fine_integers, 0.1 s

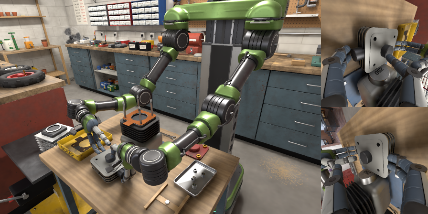R 697 -178 72, 10 68 -73, -10 -72 -69, 106, tips 0 -86 141, 12 37 145, -12 37 146. L 712 -69 60, -8 -68 -73, -10 -73 68, 82, tips 0 36 146, 12 -64 150, -12 -63 149. Base. Camera 1027 395 549, -71 -56 -44, -61 79 -4
69703,-17789,7164,-23805,1661,-659,10583,0,-8567,14081,1151,3723,14515,-1152,3730,14574,71191,-6924,6016,23888,-1615,-480,8190,0,3557,14575,1152,-6361,14978,-1151,-6324,14873,0,0,0

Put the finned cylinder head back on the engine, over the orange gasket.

69693,-17455,6978,-23760,1654,-647,10841,0,-8513,14078,1152,4019,14528,-1151,3949,14587,71028,-7376,5711,23877,-1575,-556,8204,0,3591,14569,1151,-6361,15078,-1152,-6290,14844,0,-5,-2
